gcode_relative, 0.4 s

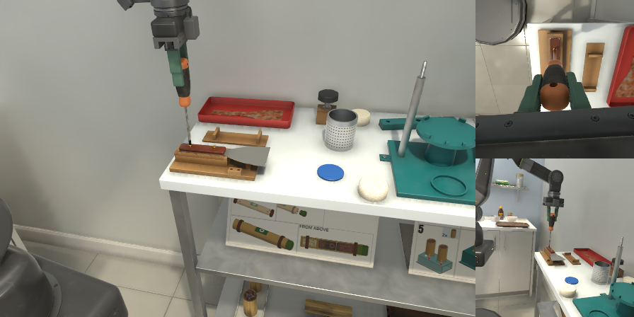R 522 -60 217, 0 0 -100, 97 25 0, 31. Base. Camera -61 -446 492, 74 34 -58, 39 -92 -5

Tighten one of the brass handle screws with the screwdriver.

G91 G1 X-2.2 Y1.2 Z0.0 A0.1 B-0.1 C-46.5 S21.4
